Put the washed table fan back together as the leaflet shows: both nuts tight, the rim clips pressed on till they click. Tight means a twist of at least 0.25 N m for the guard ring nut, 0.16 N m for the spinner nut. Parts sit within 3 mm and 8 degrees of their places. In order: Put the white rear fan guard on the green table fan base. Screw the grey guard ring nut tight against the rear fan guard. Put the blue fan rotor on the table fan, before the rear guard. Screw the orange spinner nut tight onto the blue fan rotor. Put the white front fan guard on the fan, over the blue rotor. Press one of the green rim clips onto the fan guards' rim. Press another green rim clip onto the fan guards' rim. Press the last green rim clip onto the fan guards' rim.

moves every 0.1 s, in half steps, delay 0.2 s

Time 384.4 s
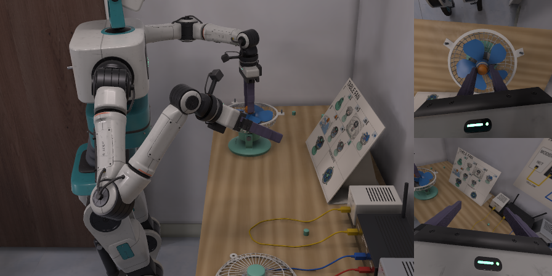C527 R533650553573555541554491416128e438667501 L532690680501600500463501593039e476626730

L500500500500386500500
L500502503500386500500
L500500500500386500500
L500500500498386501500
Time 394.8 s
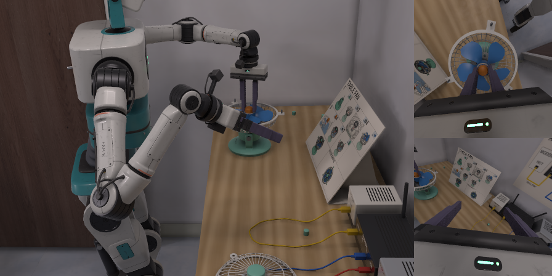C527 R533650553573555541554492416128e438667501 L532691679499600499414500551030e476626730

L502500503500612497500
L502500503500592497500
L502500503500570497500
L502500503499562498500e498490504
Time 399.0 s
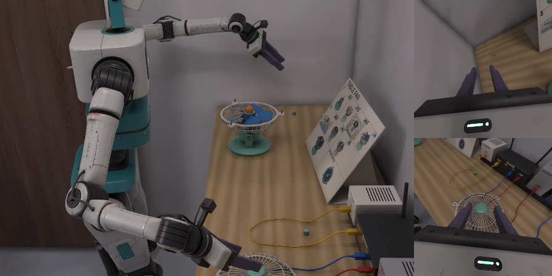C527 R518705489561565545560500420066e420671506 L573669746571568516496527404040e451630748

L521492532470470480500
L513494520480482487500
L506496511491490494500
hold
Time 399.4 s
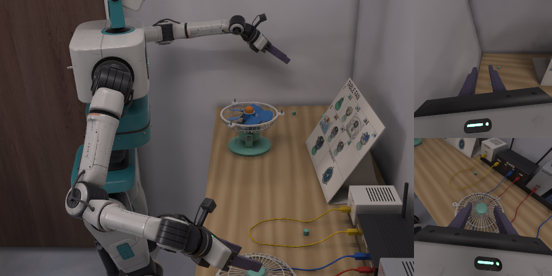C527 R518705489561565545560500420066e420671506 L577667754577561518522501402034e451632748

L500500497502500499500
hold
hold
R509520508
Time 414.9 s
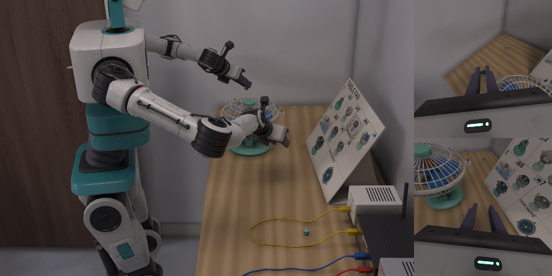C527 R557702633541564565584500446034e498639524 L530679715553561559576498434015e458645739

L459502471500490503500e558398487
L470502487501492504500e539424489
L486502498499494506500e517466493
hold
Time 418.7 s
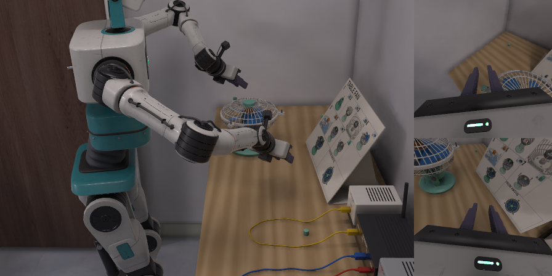C527 R557706605544564563582500443034e487631505 L531678718552562558575500433027e463610742

R502512399498504501500 L570476568499514498505
R501512397500504500500 L570476568499516498500e467488517
R499514398500504500500 L568478569500516500506
R499512398498504501500 L566478566502514499500
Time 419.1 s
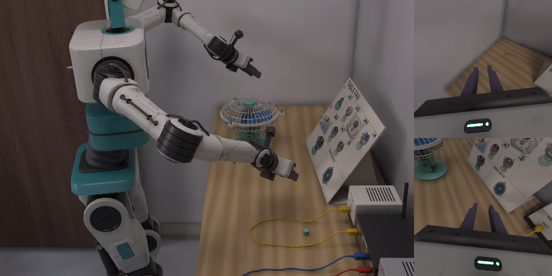C527 R558709583546565561580500440034e476629496 L546673733558563553568500426029e454608747

R501512400498504501500 L560480560502512499500
R501514400499504498500 L546486546500510500500
R501512400499504498500 L531490529499506498500
R501510404500504500500 L516494515499504498504
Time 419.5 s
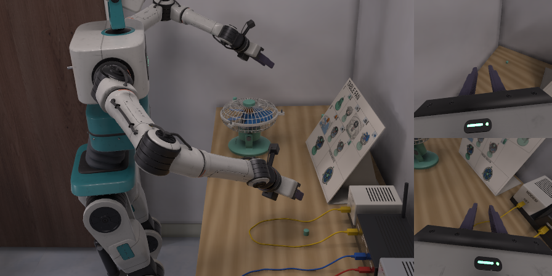C527 R558711560547565559578500437034e466631491 L560668747562562547560500420033e453607748

R501510414500504500500e485494494
R500510436 L500500500502500499497
R502506459
R500504480 L500502500
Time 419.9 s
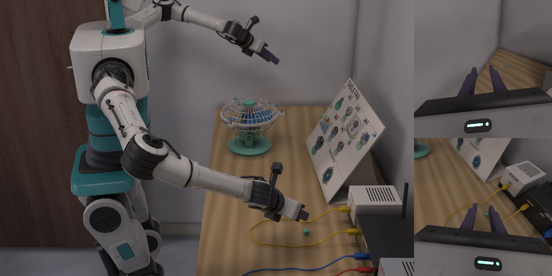C527 R558714540550565557576500435034e462631489 L563667750564562545558500418037e452607748

L500500500500500500507
L500500500
R500500500500502500500
hold
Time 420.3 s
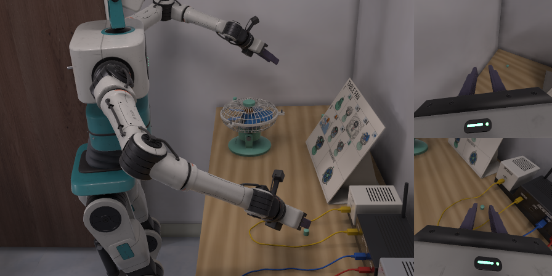C527 R558714536549565557576500435034e461631489 L563667750564562546558500419034e453607748

hold
hold
hold
R507514510
R516528518
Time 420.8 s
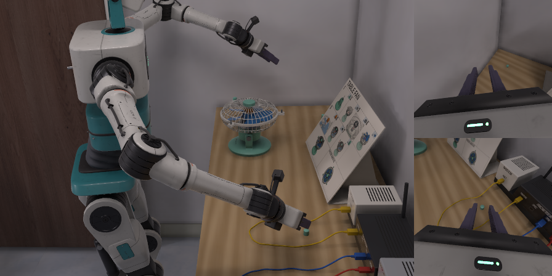C527 R558714536550565557575500434034e461631489 L563667750564562546558500419034e453607748

R517532520
R517528517
R515526516 L500500500
R514526515
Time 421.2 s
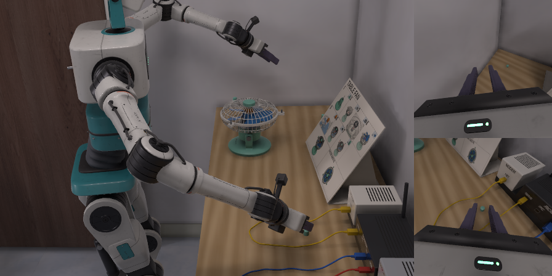C527 R562720540550565557575500434034e466636492 L563667750564562546558500419034e453607748

R514524515
R512520513
R508512507
hold
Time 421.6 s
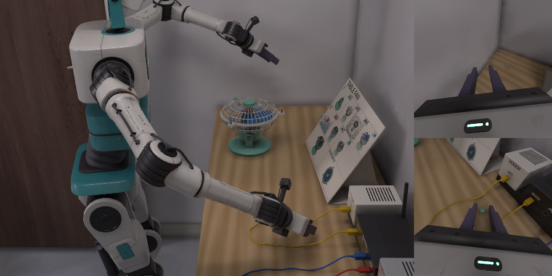C527 R565726544550565557575500434034e469640495 L563667750564562546558500419034e453607748

hold
R500500500498500501472
R500500500
hold
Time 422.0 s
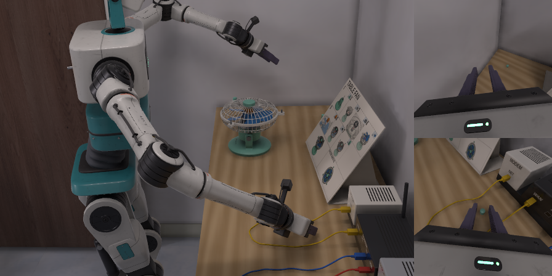C527 R565726544550566557575500434034e470640495 L563667750564562546558500419034e453607748

hold
hold
hold
hold
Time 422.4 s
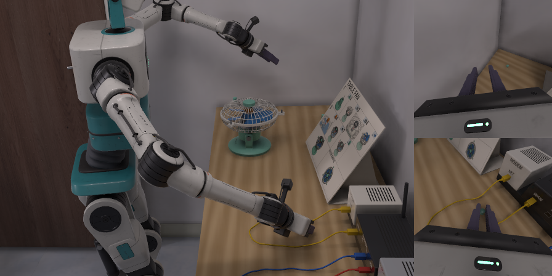C527 R565726544550566557575500434015e470640495 L563667750564562546558500419034e453607748

hold
R500476503
R496452511
R485446534500496500500
R475452561500492500500
R467460579500488500500
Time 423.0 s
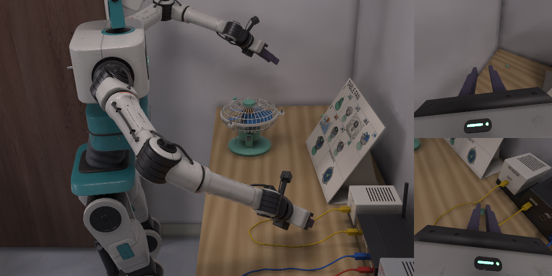C527 R563718547549566557576500435015e468635493 L563667750564562546558500419034e453607748

R461466591500486500500
R460468597501488502500
R460468597501488502500
R459470595501488502500e524478509
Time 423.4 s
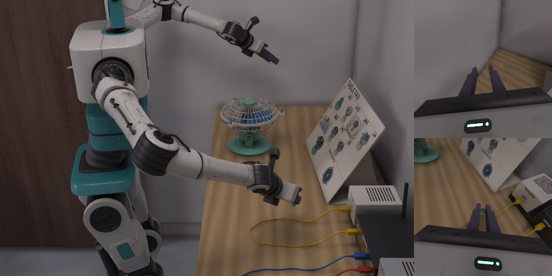C527 R555710566544566561581500442015e468630492 L563667750564562546558500419034e453607748

R459470595500488500500
R459468595502488499500
R457468597501486502500
R459470595501486502500
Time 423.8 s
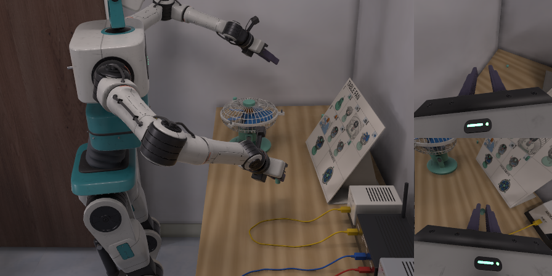C527 R546703587538566565586499449015e474625494 L563667750564562546558500419034e453607748

R459470595500488500500
R459470595500488500500
R460468594501488502500
R459470595501488502500e545506541
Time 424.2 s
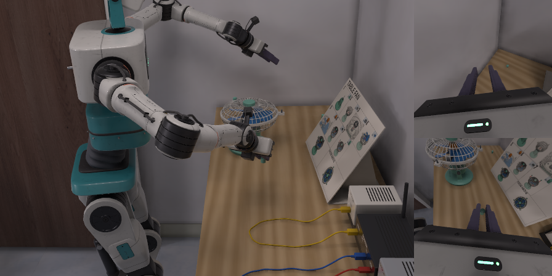C527 R536696608532566568591499458015e482625500 L563667750564562546558500419034e453607748

R459470595500488500500e547508547
R460468594502488499500e548508554
R459468595502488499500e548506559
R460468594500488500500
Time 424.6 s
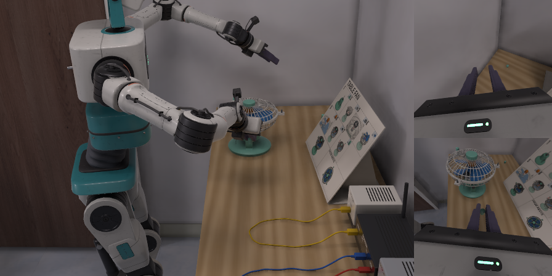C527 R527689629525566571594500467015e493627510 L563667750564562546558500419034e453607748

R459470593500488500500
R461472586500490500500
R466474575500490500500e533498565
R476480555e524492549
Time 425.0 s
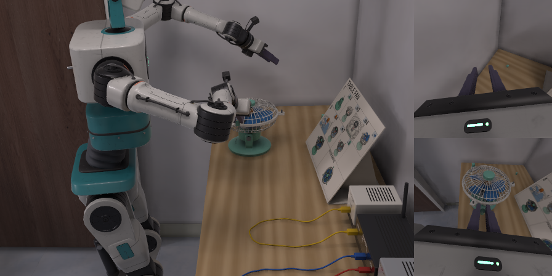C527 R518683649519566573597500475015e502628526 L563667750564562546558500419034e453607748

R485488536503496500500
R493494518
R498498504500498500500
hold
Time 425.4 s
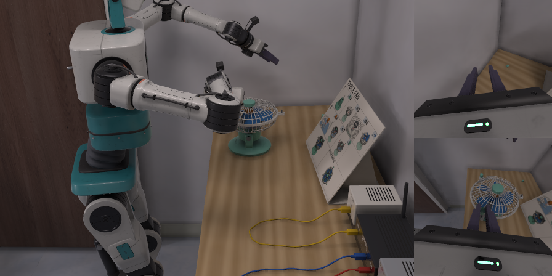C527 R514680658516565574598500479015e506628534 L563667750564562546558500419034e453607748

hold
R502516496
R501532492
R501530494
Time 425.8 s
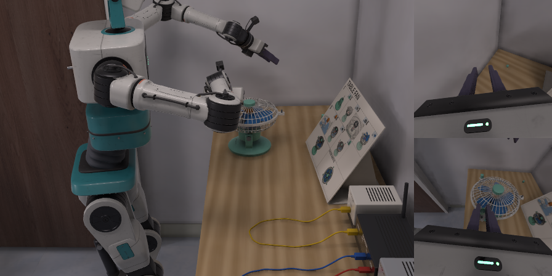C527 R514681658516566574598500479015e506628533 L563667750564562546558500419034e453607748

R500520497
R502518499
R502516499
R499518498
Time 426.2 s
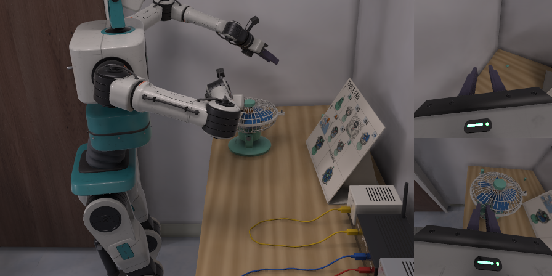C527 R514686657516566574598500479015e505632533 L563667750564562546558500419034e453607748

R499518498
hold
hold
R500500500500500500500
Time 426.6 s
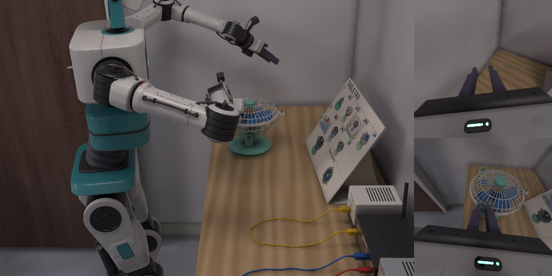C527 R514689657516565574598500479015e504634533 L563667750564562546558500419034e453607748

hold
hold
hold
R500500500500500500514
R500500500500500500509
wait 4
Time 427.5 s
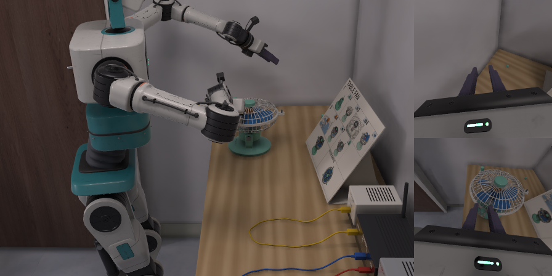C527 R514689657516565574598500479024e504634533 L563667750564562546558500419034e453607748

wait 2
R495484484498500501500
R492464469
R495444469
R495434476
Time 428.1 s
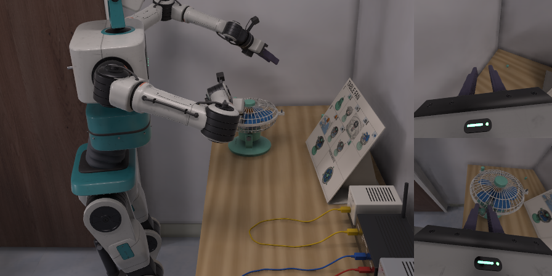C527 R514686655516566574598500479024e504631529 L563667750564562546558500419034e453607748

R496438488e499456486
R499448498e503460498
R500470500
R500490500
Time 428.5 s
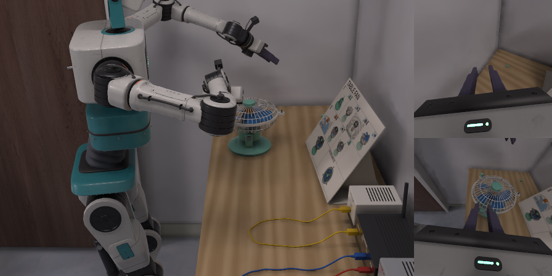C527 R513673651516566574598500479024e503622526 L563667750564562546558500419034e453607748

hold
hold
B502500496
B506500483
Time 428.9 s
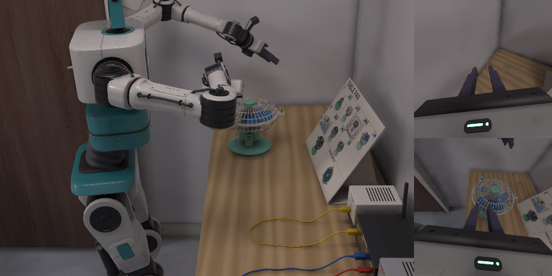C527 R513670651516566574598500479024e503621526 L563667750564562546558500419034e453607748

B512500465
R503502498500502500500 L505500496 B517499450
B520499440
L502500496 B521499437
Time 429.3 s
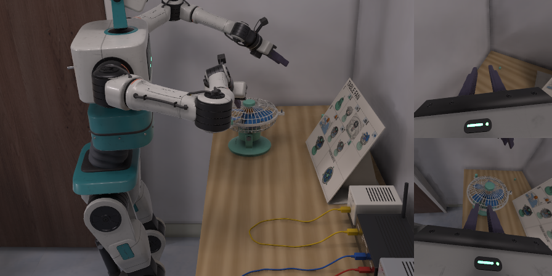C527 R520670641523566572595500469024e499621518 L579667736568562539550500413034e470607744

B520499440
B517499450
B512499463
L497500502 B506500481
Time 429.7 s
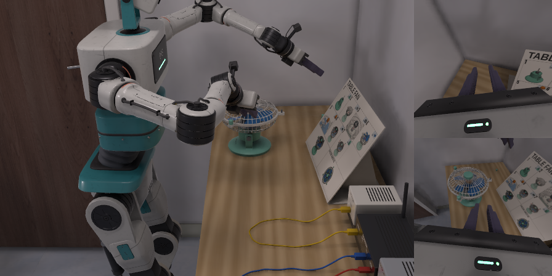C527 R532671622536566566588500453024e488621505 L607667704574562527534500406034e500607732

R497498502 L496500505
R498498504 L498500507
hold
hold
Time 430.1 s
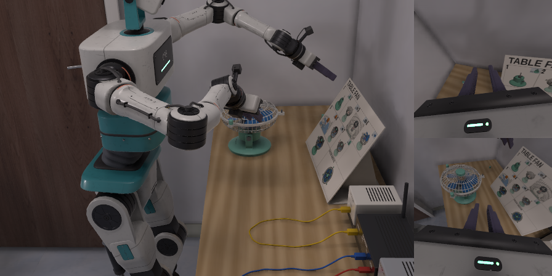C527 R533670619538566565587500450024e486621503 L611667698575562524531500405034e505607730

hold
hold
R502502499500500500512 L500504503
R509512486500504500500 L499520516500496500500
R520522470500510500535 L498540531500492500500
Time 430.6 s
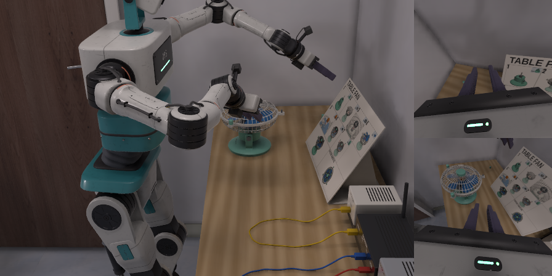C527 R533670619538566565587500450024e486621503 L611667698575562524531500405034e505608730

R532534456500514500500 L498562548500488500500
R540542446498518501540 L498578561500484500500
R540544443498518501531 L498586564500482500500
R537542445500518500523 L496588565500482500500e510528493
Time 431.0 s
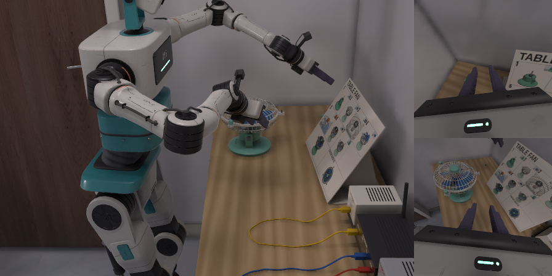C527 R538676611543566562582500443060e482625499 L610678706573562529537500407034e505613730

R529534456500514500500 L496588565500482500500e509528488
R522522469500510500500 L497586567500482500500e514536485
R511510484 L496584565500484500500e511536484
R504504495 L497578560500484500500
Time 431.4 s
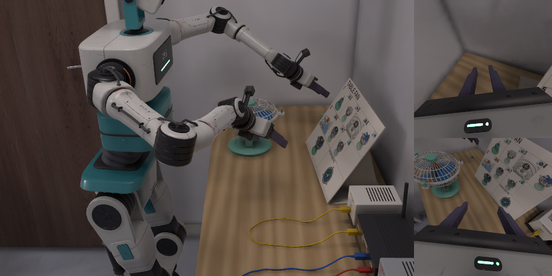C527 R546684601550566556575500434090e478629497 L610697721568562539550500413034e508620728

L496560545500488500500
L497542530500492500500
L499520516
hold
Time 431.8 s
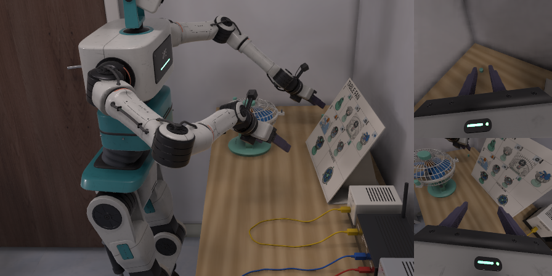C527 R547685599550566555574500433090e478629496 L609713733563562546559500419034e510627724

hold
hold
L510514507
L519526516
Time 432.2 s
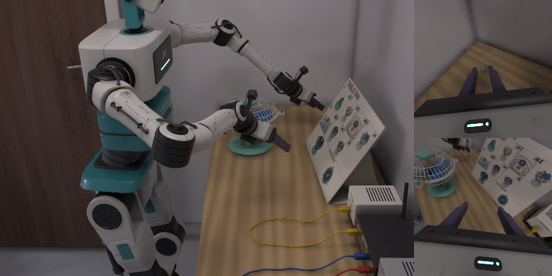C527 R547685599550566556574500433090e478629496 L609714734563562547560500420034e510628724

L522530516
L520528513
L517524513
L517522513
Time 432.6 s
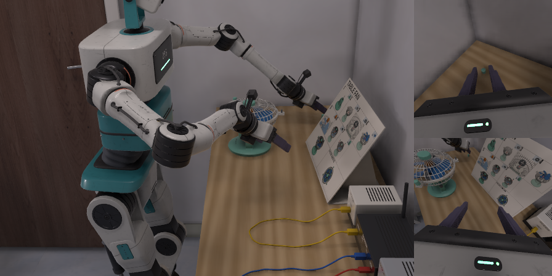C527 R547685599550566555574500433090e478629496 L613721737563562547560500420034e513633719

L516524511
L514520509
L509512506
hold
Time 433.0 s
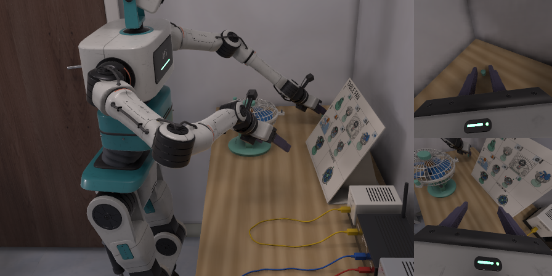C527 R547685599550566555574500433090e478629496 L617725740563562547560500420034e514638714

hold
L500498500500500500472
hold
hold
hold
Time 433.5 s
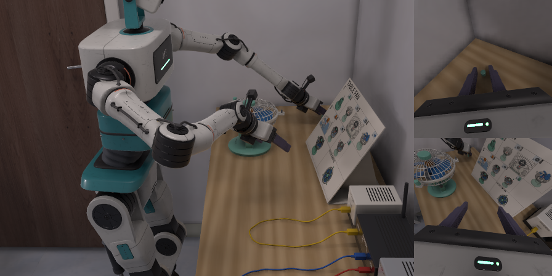C527 R547685599550566556574500433090e478629496 L617726740563562547560500420034e515639713

hold
hold
hold
hold
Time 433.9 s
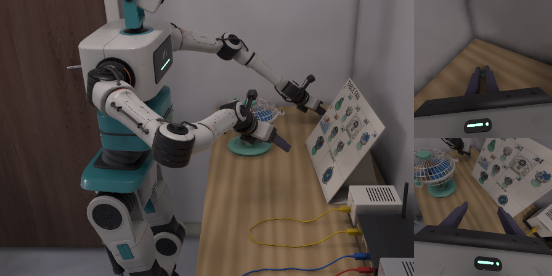C527 R547685599550566556574500433090e478629496 L617726740563562547560500420015e515639713

L499476498
L495454494
L480444480e488446541
L466446461500502500500
L453452443500504500500
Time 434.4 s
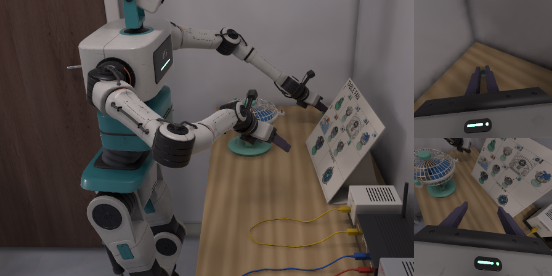C527 R547685599550566556574500433090e478629496 L615718738563562546559500420015e513631719

L443456433500504500500
L439458428
L439458428500502500500e484472522
L439458428501504502500
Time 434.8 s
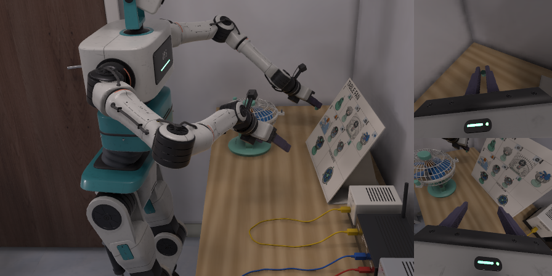C527 R547685599550566556574500433090e478629496 L603707724565562545557499418015e507624728

L439458428501504502500
R500498500 L441458427498504501500
L439458428
L439458428501502502500e506484495
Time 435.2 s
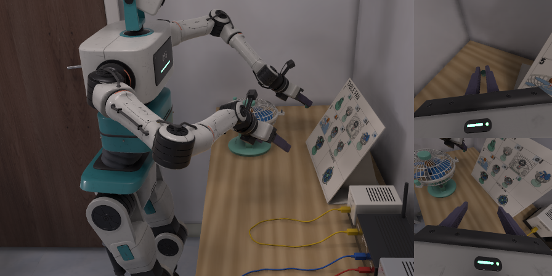C527 R547685599550566556574500433090e478630496 L590698708566562542554499416015e505619731

L439460428501504502500e515482486
L441460427500504500500
L439460428500504500500
L443460430
